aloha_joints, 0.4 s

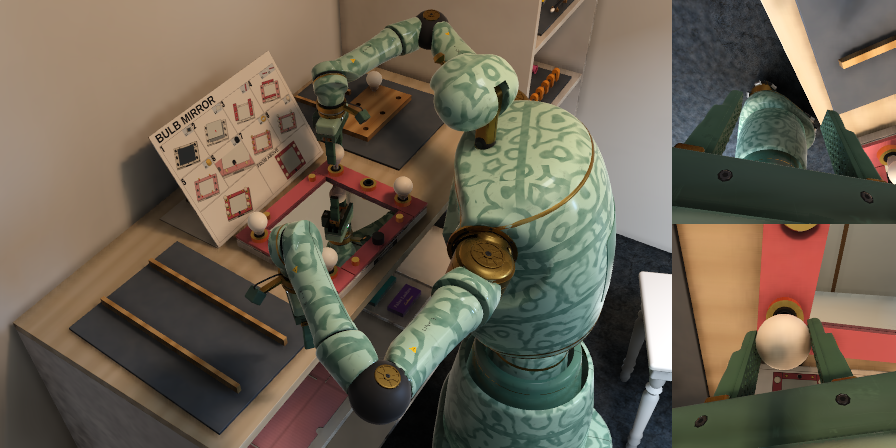R joints 125 55 -108 110 -112 101 -155, 512 -270 872, -1 1 -100, 6 100 1, 42. L joints 120 73 -87 127 146 -124 -52, 425 315 929, 1 0 -100, 49 -87 1, 72. Torso joints 175. Base. Camera 97 1177 2029, 21 -70 -68, -97 -24 -5
[2.097, 1.275, -1.516, 2.220, 2.540, -2.161, -0.911, 0.65, 2.184, 0.963, -1.885, 1.920, -1.952, 1.764, -2.708, 0.39, 0.175, 0.000, 0.000, 0.000]

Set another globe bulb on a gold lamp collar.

[2.097, 1.273, -1.516, 2.219, 2.540, -2.161, -0.911, 0.65, 2.173, 0.964, -1.887, 1.919, -1.956, 1.751, -2.704, 0.30, 0.175, 0.000, 0.000, 0.000]
